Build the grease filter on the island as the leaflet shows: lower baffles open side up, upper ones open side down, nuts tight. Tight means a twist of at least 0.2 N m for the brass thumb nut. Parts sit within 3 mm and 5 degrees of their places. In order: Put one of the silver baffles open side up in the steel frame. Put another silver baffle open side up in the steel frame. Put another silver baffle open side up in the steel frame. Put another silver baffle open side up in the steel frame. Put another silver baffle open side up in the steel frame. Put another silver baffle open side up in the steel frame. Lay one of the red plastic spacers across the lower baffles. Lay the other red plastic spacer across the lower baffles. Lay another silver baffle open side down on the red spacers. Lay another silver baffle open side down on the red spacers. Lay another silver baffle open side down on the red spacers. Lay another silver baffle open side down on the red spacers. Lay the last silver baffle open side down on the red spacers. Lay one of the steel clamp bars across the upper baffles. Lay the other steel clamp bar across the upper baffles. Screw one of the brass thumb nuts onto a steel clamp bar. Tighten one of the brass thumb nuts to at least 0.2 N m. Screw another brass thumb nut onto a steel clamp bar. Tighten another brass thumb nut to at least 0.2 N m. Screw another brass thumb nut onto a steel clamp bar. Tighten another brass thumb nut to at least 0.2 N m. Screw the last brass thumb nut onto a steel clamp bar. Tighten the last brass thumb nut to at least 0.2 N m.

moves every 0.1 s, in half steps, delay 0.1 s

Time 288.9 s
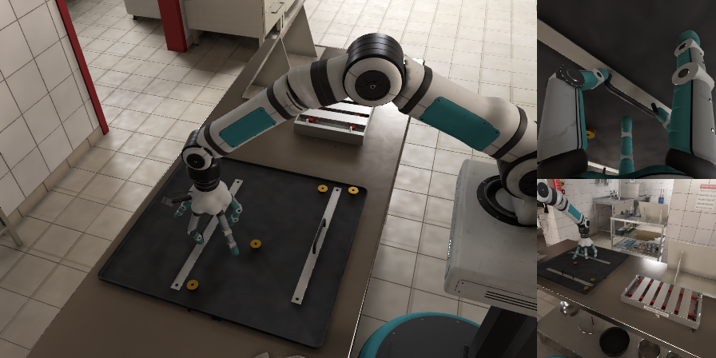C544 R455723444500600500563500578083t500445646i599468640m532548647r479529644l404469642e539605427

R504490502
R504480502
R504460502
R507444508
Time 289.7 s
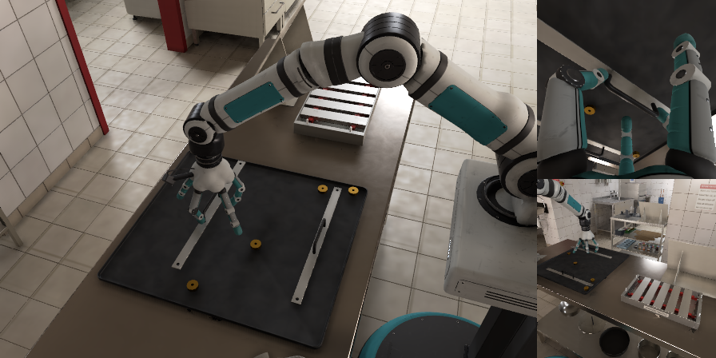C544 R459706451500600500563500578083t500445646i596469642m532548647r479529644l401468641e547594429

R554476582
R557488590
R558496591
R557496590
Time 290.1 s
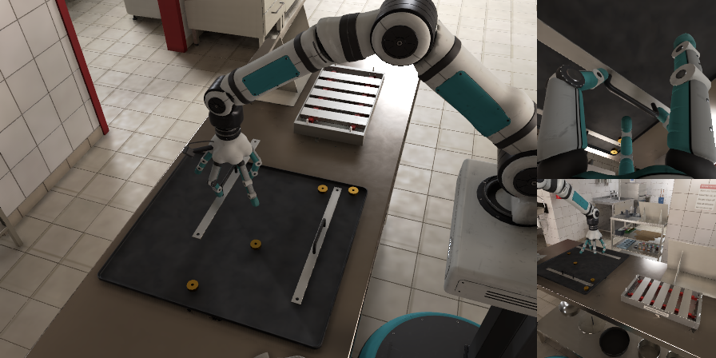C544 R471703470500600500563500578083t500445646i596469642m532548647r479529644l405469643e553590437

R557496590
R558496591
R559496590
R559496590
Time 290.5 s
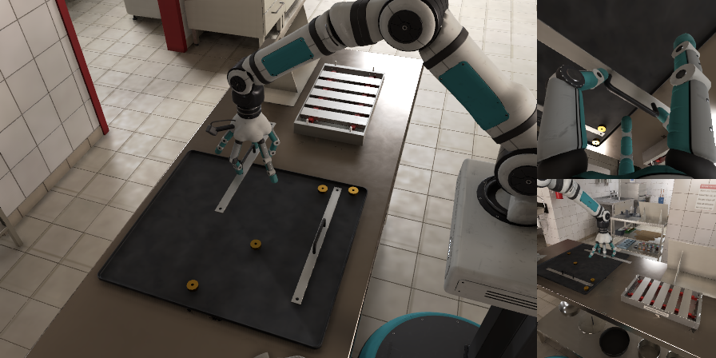C544 R481703487500600500563500578083t500445646i596469642m532548647r479529644l405469643e557588443

R558498591502498501500
R558498591
R557496589
R557496589
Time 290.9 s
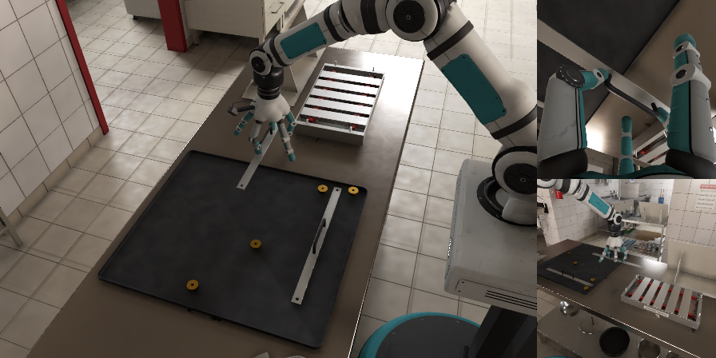C544 R493703507499600500562500578083t500445646i596469642m532548647r479529644l405469643e563588451

R557496590
R558496591
R557496589m494481497
R558498587
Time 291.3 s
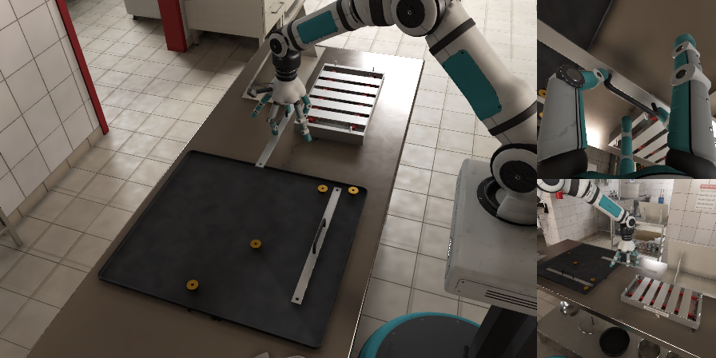C544 R507703529499600500562500578083t500445646i596469642m532548647r479529644l405469643e569592463

R557496589
R557496590
R557496589
R557496589
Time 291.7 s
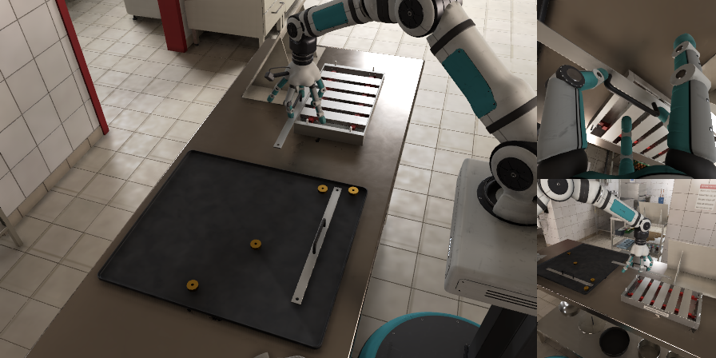C544 R517703546499600500562500578084t500445646i596469642m533547647r479529644l405469643e572597470

R557496589
R556498588
R555498585
R552498581
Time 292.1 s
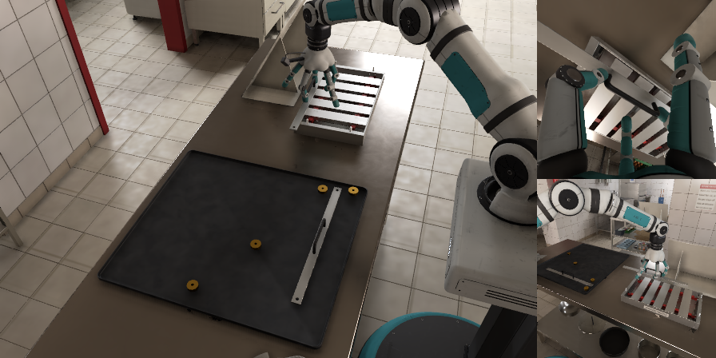C544 R531703568500600500562501578084t500445646i596469642m534547647r479529644l405469643e577610482

R547506570t500513498m492482497
R538512553
R524510535
R514504521502498501500
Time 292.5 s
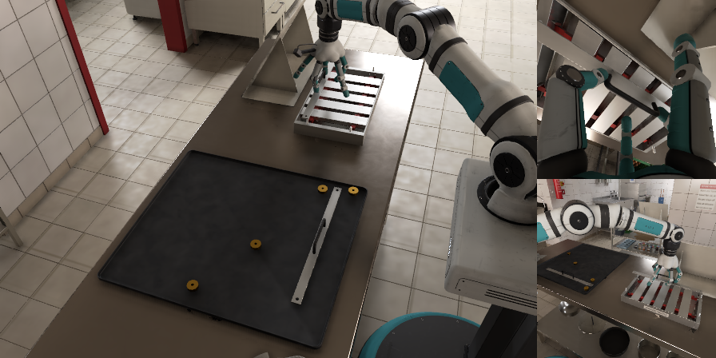C544 R539706581499600500562501578084t500445646i596469642m533547647r479529644l405469643e580623489

R507500508
hold
R502496496
Rm491482497
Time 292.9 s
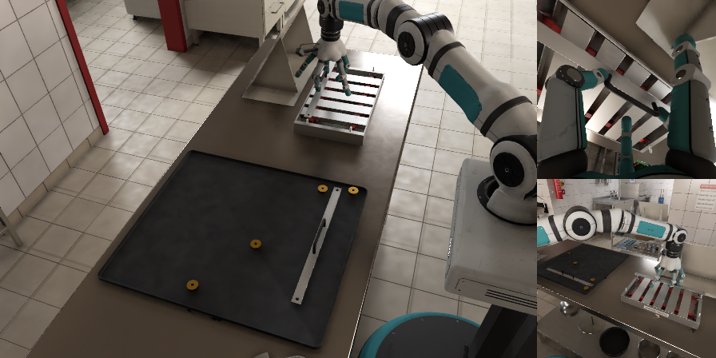C544 R539706582499600500562500579084t500445646i596469642m533547647r479529644l405469643e581625490

R502496496
R503498495502502501500
R504502493502504501500
R503504495
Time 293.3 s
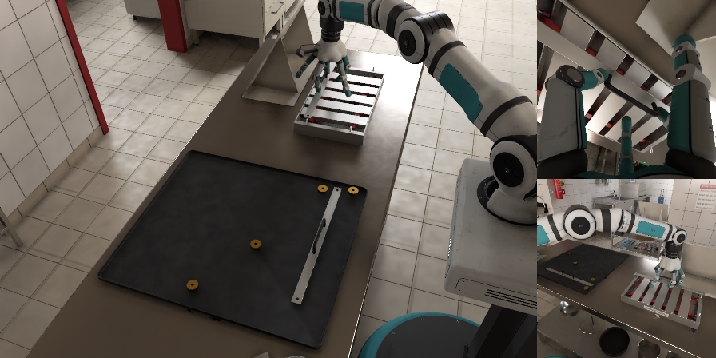C544 R540707582499600501563500578084t500445646i596469642m533548647r479529644l405469643e581624490

R501506498
R501506498
R502506496
R502506496
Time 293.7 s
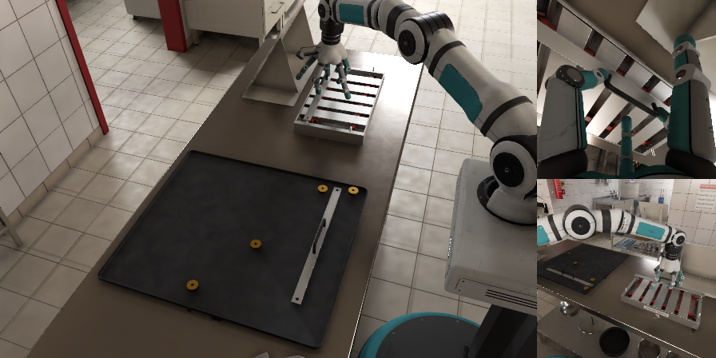C544 R540709582499600501563500578083t500445646i596469642m533548647r479529644l405469643e581624490

R502510496
R502494496
R502494496m492483498
hold
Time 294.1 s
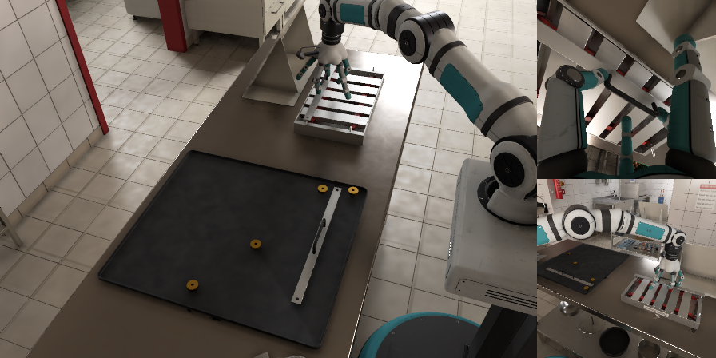C544 R540709582499600501563500578083t500445646i596469642m533548647r479529644l405469643e581624490

Rm492482497
hold
hold
R498494495502500501500
R497494494
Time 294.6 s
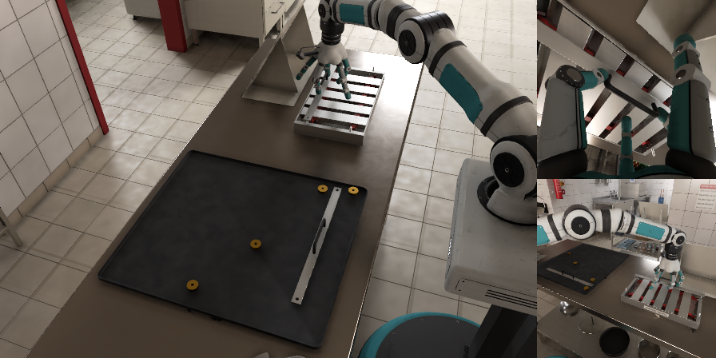C544 R540709582499600501563500578083t500445646i596469642m532548647r479529644l405469643e581624490

hold
hold
R502494496
hold
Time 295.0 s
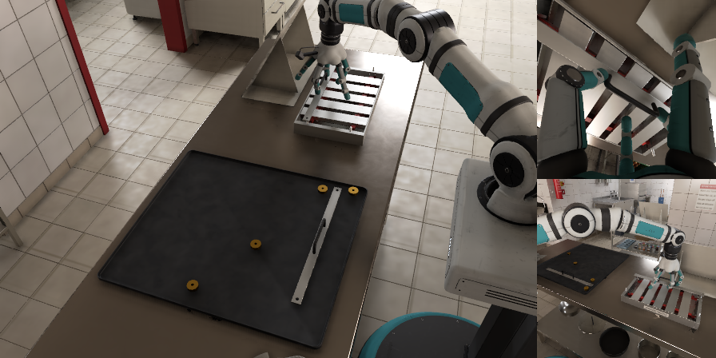C544 R539709581499600501563500578083t500445646i596469642m532548647r479529644l405469643e581623489

hold
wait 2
R500496496
R499496493
hold
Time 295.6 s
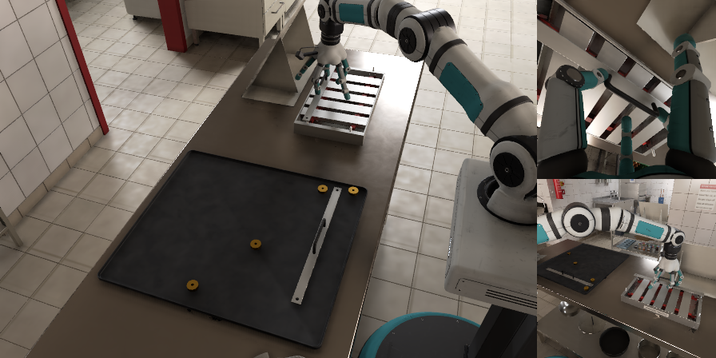C544 R539709581499600501563500578083t500445646i596469642m532548647r479529644l405469643e581622489

hold
hold
R504494500499498502500
R505492503
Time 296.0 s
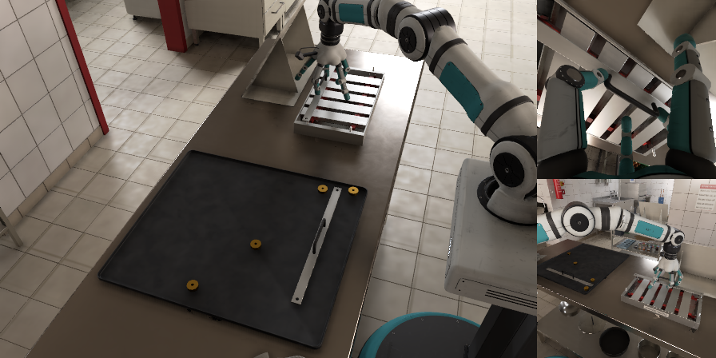C544 R539709581499600501563500578083t500445646i596469642m532548647r479529644l405469643e581622489

hold
hold
hold
hold
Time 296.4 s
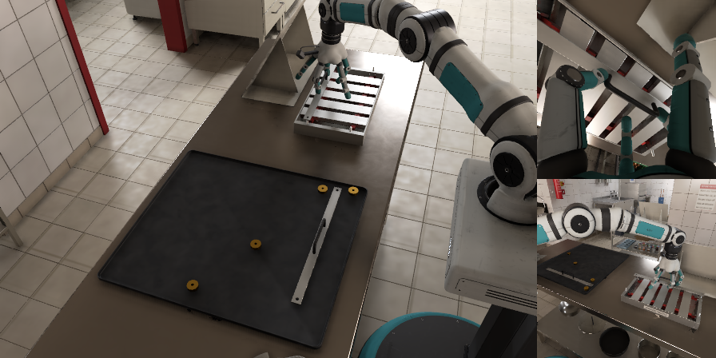C544 R539708581498600501562501578083t500445646i596469642m532548647r479529644l405469643e581623490

R501496498
R501500498
R499504497
R500504496
R502504496
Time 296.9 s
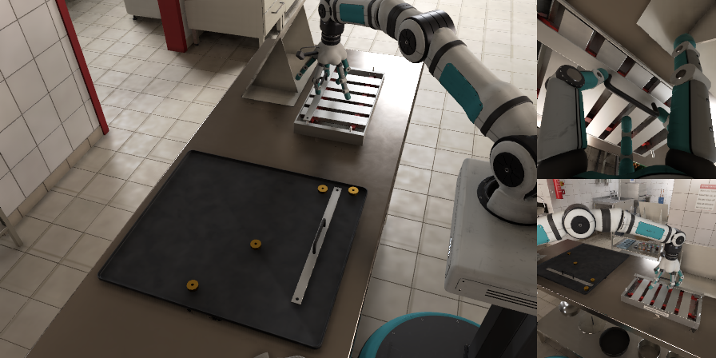C544 R539709582498600501562501578083t500445646i596469642m532548647r479529644l405469643e581624490

R501504498
R501506498
R502508496m493481497
R502508496
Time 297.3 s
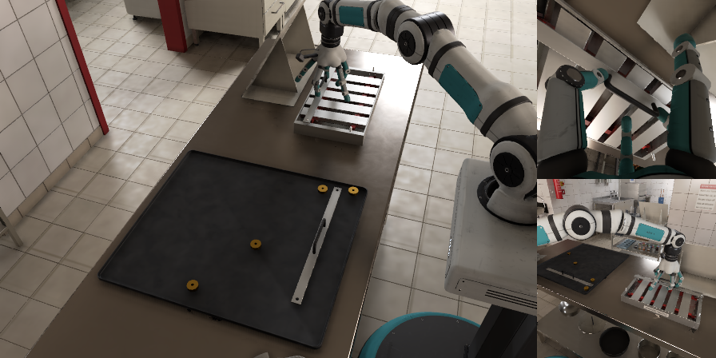C544 R539712582498600501562500578083t500445646i596469642m532548647r479529644l405469643e581625490

R502504496
hold
hold
hold
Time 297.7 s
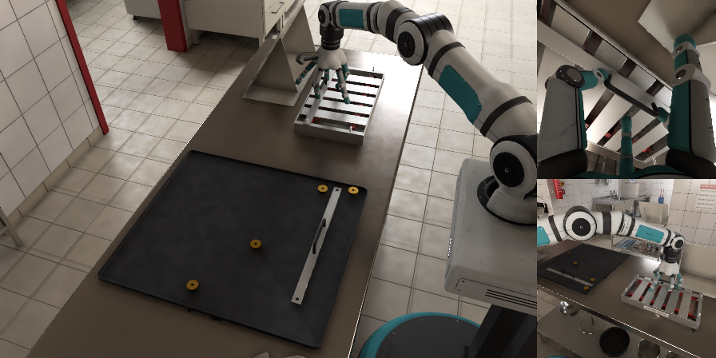C544 R539713581498600501562500578083t500445646i596469642m533548647r479529644l405469643e581625490

R501498498501498498500t500507499m496490499l498499499
Rt500501500m500500501l499500500
R502496496500500500500t500499500m501500500r500501500
Rm501500500r499501500
Rt500499500m501500500r499502500
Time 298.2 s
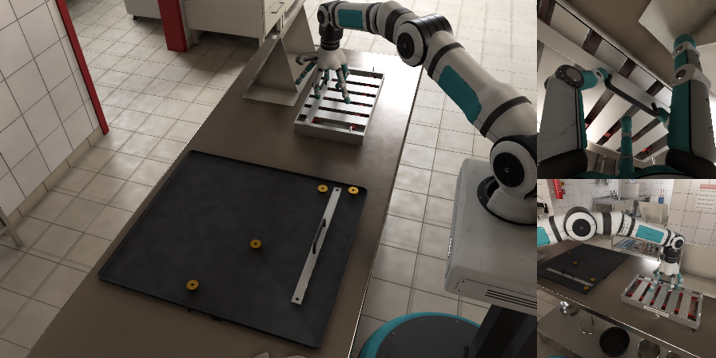C544 R539713582499600501562500579086t500444647i596469642m534550647r479530644l405470644e581626490

Rt500499500i501500499r498502500l498499499
Rt500495500i504499497m503503500r495506501l495498497
Rt500493500i510497493m505504500r492511502l490496493
Rt500496500i511496492m504503500r490514502l487495490
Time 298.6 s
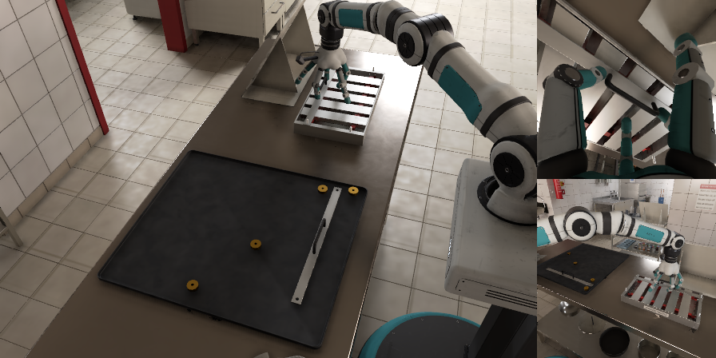C544 R539713582499600501562500579096t500439647i600468640m536552647r474535645l402468641e581626490

Rt500499500i511496491m502501499r491513501
R499494497t500502500i508497493m500499499l495498496
R499486497t500502500m499498500l496499497
R502472496t500498500i503499497m501501500r496505500l496499496
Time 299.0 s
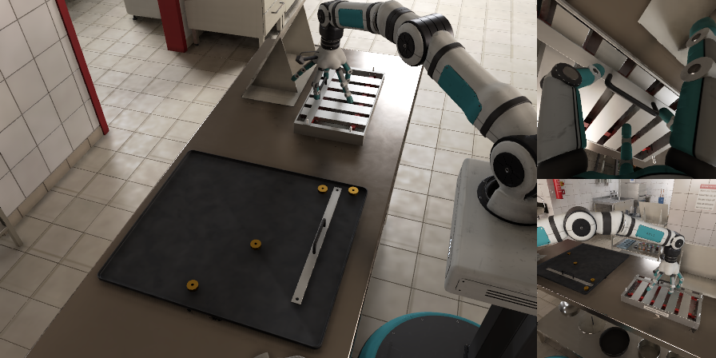C544 R539712581499600501562500579107t500439647i611464631m538552646r466548646l393465634e581626490

R502454496i502499498
R502450488m501501500l496499496
R498458474m500499500l498499498
R496472455m499499500
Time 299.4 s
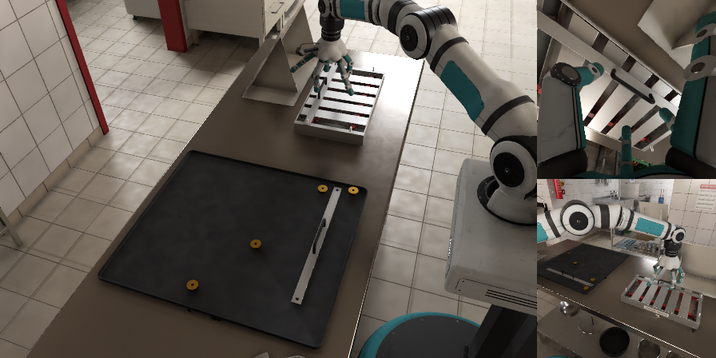C544 R539704580499600501562500579112t500437647i613463629m538553647r463551646l393465634e581621489

R496486435
R494494416
R491496401
R489496391
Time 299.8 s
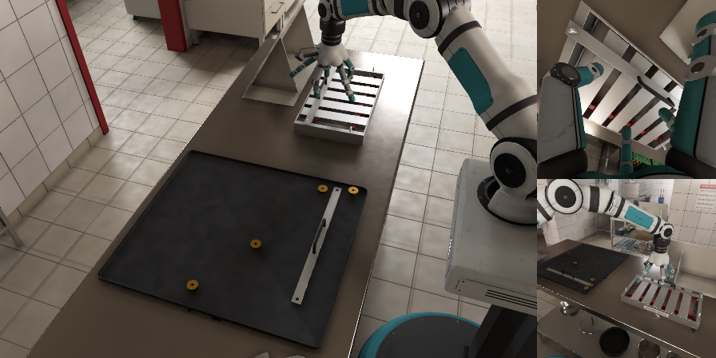C544 R537702563499600501562500579112t500436647i613463629m538552647r463551646l394465635e581599478

R490496389
R489498391
R489498391
R492498390
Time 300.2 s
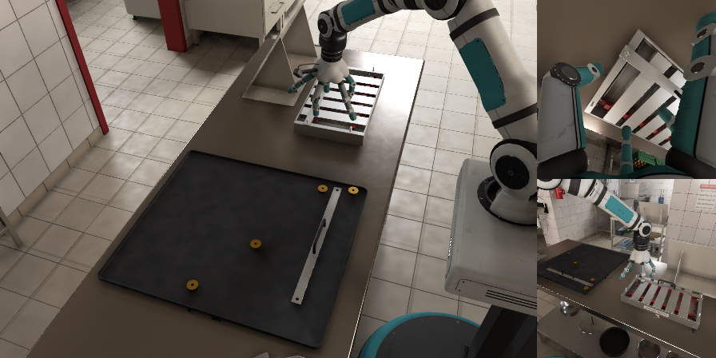C544 R535702539499600502562500579112t500436647i613463629m538552647r463551646l394465635e582585465

R492498390
R491498392
R488498392498500499500
R489498391
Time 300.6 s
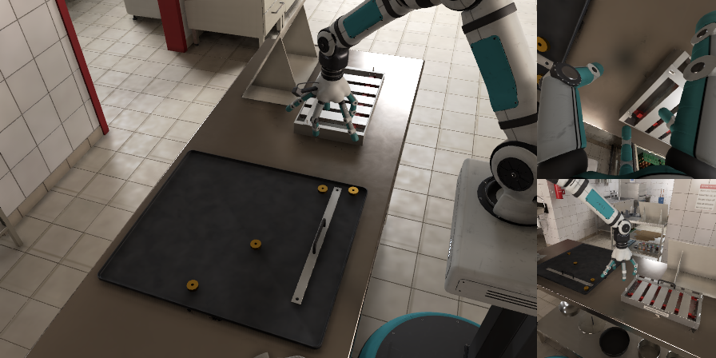C544 R533702516499600502562499579112t500436647i613463629m538552647r463551646l394465635e583576452

R491498392
R491498392
R491498392
R490498393
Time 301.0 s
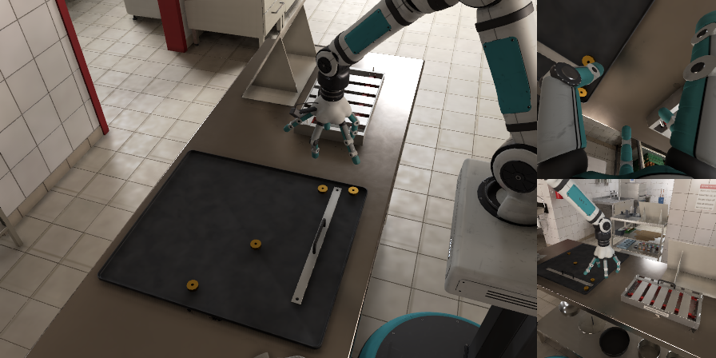C544 R531702495499600502562499579112t500436647i613463629m538552647r463551646l394465635e585571443

R490498393
R493500393
R492500394498502499500
R490504393
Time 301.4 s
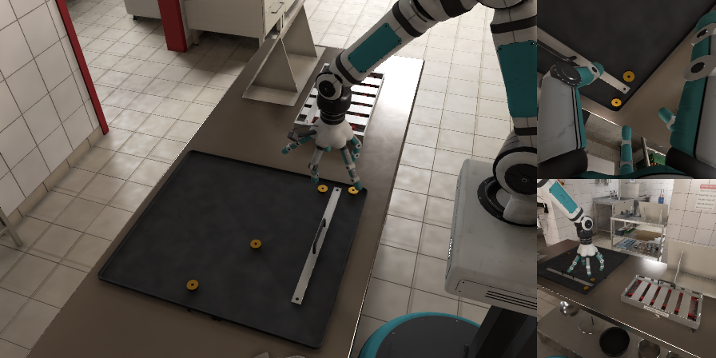C544 R529702472499600502562499578112t500436647i613463629m538552647r463551646l394465635e587566432

R490510393497500501500
R492522394
R491534396
R493538406
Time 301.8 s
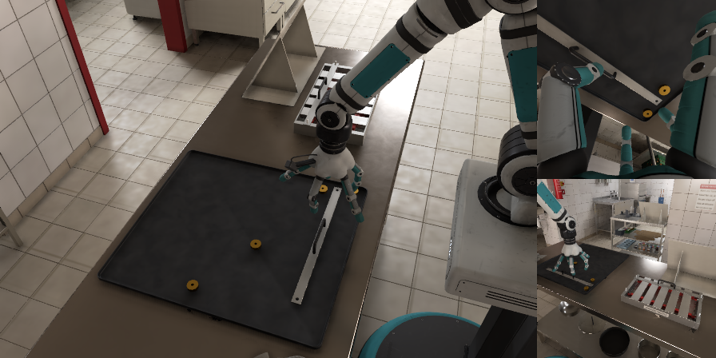C544 R526707446500600501563499578112t500436647i613463629m538552647r463551646l394465635e586565423

R493536422
R496528444
R499516463
R500506482
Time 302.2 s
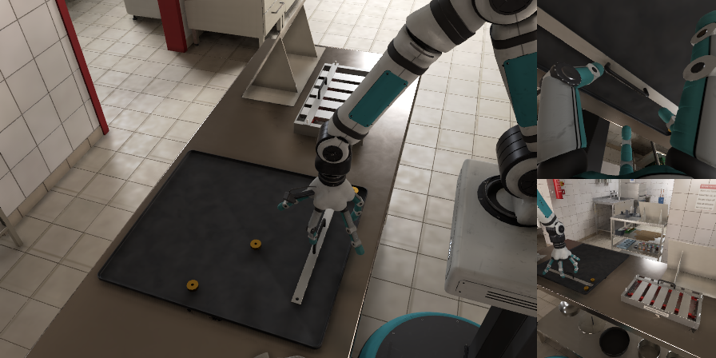C544 R525713433500600501562499578112t500436647i613463629m538552647r463551646l394465635e581566419

hold
R502498501498500499500
R502498501
hold
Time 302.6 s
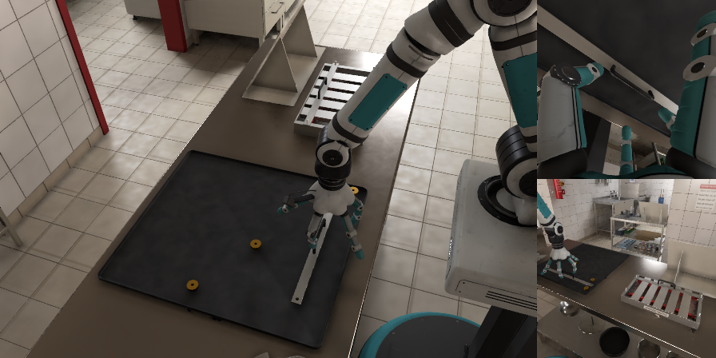C544 R525713432500600500563500578112t500436647i613463629m538552647r463551646l394465635e581566419

R502498501
R499498502
R498504504
R501512503
R502520501
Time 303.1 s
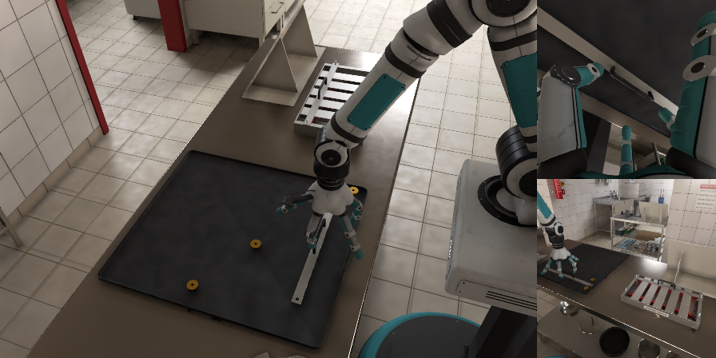C544 R524714432500600500563500578112t500436647i613463629m538552647r463551646l394465635e579567420

R502526501
R502528501
R504522502
R504514502
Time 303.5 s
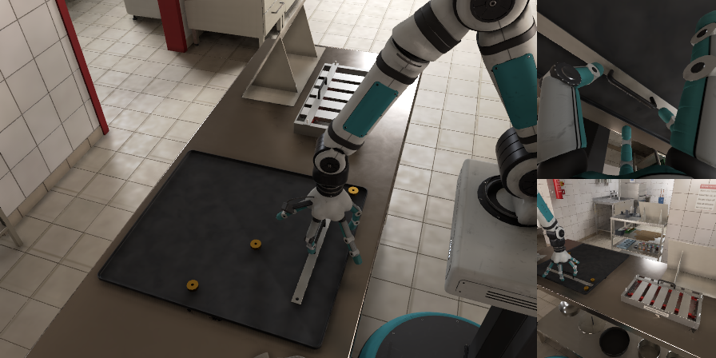C544 R524720432500600500563500578112t500436647i613463629m538552647r463551646l394465635e574570421

R504510502
R502506501
hold
hold
